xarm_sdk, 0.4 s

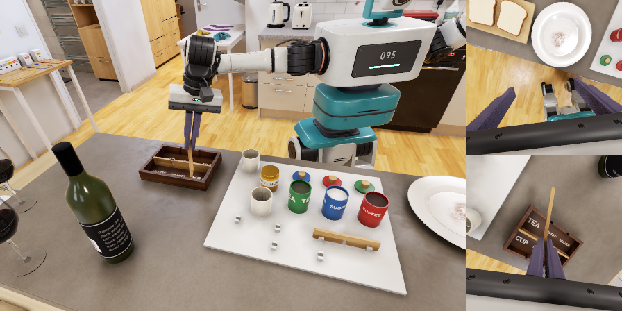R 262 -621 1045, -4 -24 -97, 5 -97 24, 5. L 421 131 1205, 0 0 -100, 0 -100 0, 128. Base. Camera 866 -566 1445, -79 9 -60, 14 99 -5
right.set_servo_cartesian([261.6, -620.9, 1044.8, 166.0, 3.2, 2.3])
right.set_gripper_position(33)
left.set_servo_cartesian([420.6, 130.8, 1204.6, 180.0, -0.1, 0.0])
left.set_gripper_position(850)
base.move(0.0, 0.0, 0.0)

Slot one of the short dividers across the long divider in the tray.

right.set_servo_cartesian([225.9, -639.9, 1040.4, 162.2, 1.3, -14.9])
right.set_gripper_position(0)
left.set_servo_cartesian([420.7, 131.1, 1204.3, 180.0, 0.0, 0.0])
